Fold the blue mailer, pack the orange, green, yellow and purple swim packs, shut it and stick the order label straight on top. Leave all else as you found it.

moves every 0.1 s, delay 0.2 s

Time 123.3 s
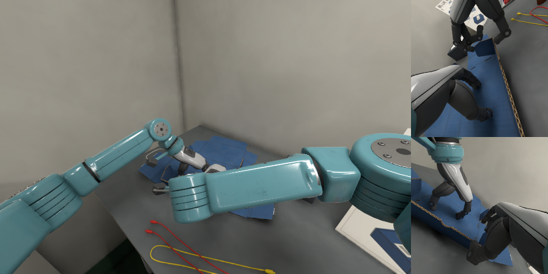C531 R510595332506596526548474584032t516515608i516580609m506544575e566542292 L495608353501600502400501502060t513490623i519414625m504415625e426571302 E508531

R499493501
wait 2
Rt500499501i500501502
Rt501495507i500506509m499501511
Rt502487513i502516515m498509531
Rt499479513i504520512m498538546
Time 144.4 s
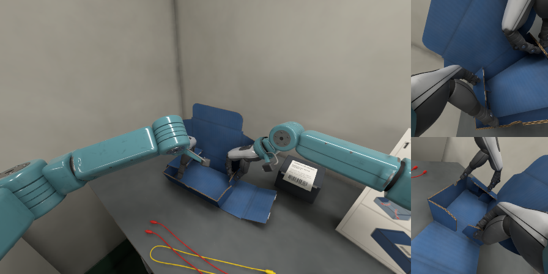C531 R528601350491599495424496565000t513543623i519554625m505555625e597554283 L487591357484598514479511403094t516508624i522401626m505398626e421562303 E508531

L498507491496494502500
L498507491496494501500
L498507491497494501500
L498507491497494501500
L498507494i500513503
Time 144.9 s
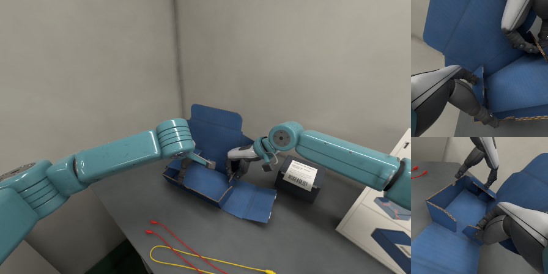C531 R528601350491599495424496564000t513543623i519554625m505555625e597554283 L487592352482598512488510401096t516508624i521397625m504398625e423563303 E508531

Li500513503
hold
hold
R499506501 L497507498497499501500 B500500499
R495506501499499499500 L493507498497498501500i500514503 B500500496
R491506502499498499500 L489507498 B500500492
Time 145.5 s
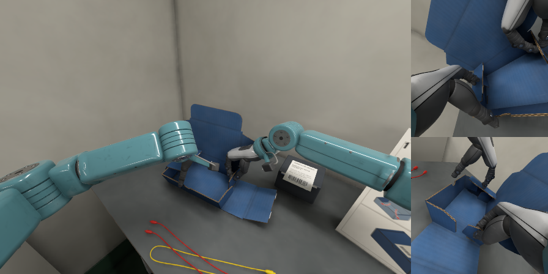C531 R528601350491599495424496564000t513543623i519554625m505555625e597554283 L486592350481598511493510401096t516508624i521397625m504398625e424563304 E508531

R486506503499497499500 L484507498496497500500 B500500488
R482506503499496499500 L480507497496496500500 B500500485
R479506504499496499500 L478507496497496501500 B500500482
R478506504499496499500 L476507496497496501500 B500500480
R478506503499496499500 L476507496496495500500 B500500480
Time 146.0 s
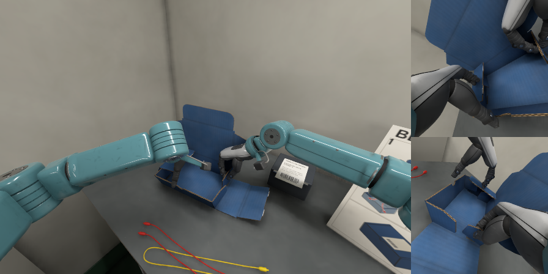C531 R521601351491599495421496561000t513543623i519554625m505555625e591554286 L480591350481598510498510401095t516508624i521398626m504398625e419563302 E508531

R479506503499496499500 L478507496496495500500 B500500482
R482506502499496499500 L481507496496496501500 B500500484
R486506502499497499500 L484507496497497501500i501512503e489498495 B500500488
R491506501499498499500 L489507497 B500500492
R495506501 L493507498 B500500496
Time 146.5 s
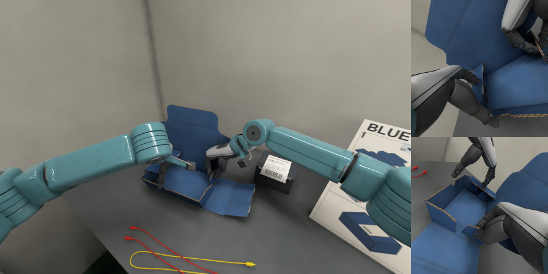C531 R511601352492599494417496556000t513543623i519554625m505555625e581555289 L470592348480598509505510401095t516508624i520399626m504398625e412564299 E508531

hold
Rt507529485m500489494
Li500510502
hold
hold
R500502501500500500500 L495501500503504497500t500504498i501503500m500496500
